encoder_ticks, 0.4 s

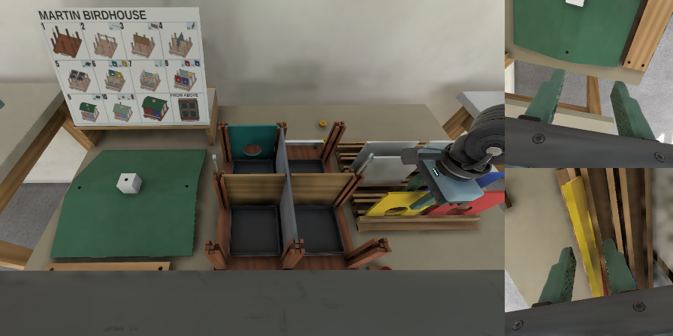R joints 131 74 -122 121 -94 74 -44, 397 -370 877, 0 0 -100, 100 2 0, 30. L joints 146 72 -100 107 -75 107 -52, 424 410 1103, -1 1 -100, -100 -2 1, 50. Torso joints 422. Base. Head 0 56. Camera 177 0 1318, 57 0 -82, 0 -100 0
3540,2892,664,3430,974,2891,1545,30,3712,2869,914,3270,1198,3263,1452,50,422,0,0,2048,2047,2680

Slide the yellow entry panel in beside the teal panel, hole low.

3537,2892,663,3429,971,2887,1545,0,3712,2869,914,3270,1198,3263,1452,50,422,0,0,2048,2047,2680
